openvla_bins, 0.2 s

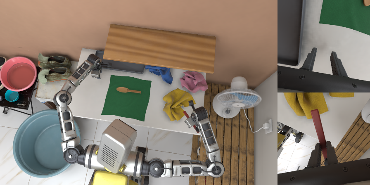R 314 176 1440, 2 33 94, 85 -50 16, 15. L -260 -118 1634, 2 34 94, -16 93 -33, 36. Base. Camera 2320, -2 -33 -94

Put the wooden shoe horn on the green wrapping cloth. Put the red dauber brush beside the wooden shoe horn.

125 125 126 128 124 118 1 128 128 128 128 128 128 83 128 128 128
